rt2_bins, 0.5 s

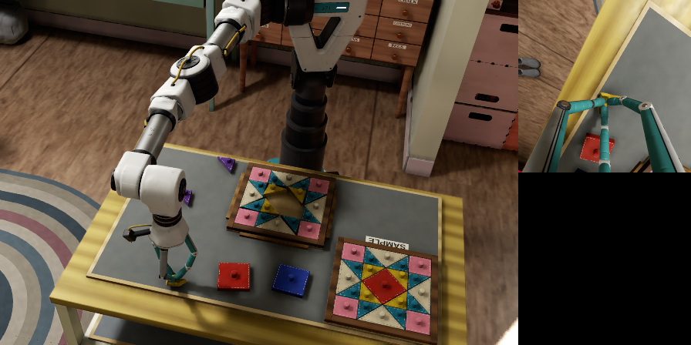R 736 -470 861, 0 0 -100, -94 34 0, 4, tips 0 -5 200, 6 8 200, -9 5 200. Base. Camera 1579 -434 1992, -71 13 -69, 13 99 5

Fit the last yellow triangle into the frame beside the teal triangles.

0 89 195 150 127 127 183 236 128 128 128 128 128 128 128 128 128 128 128 128
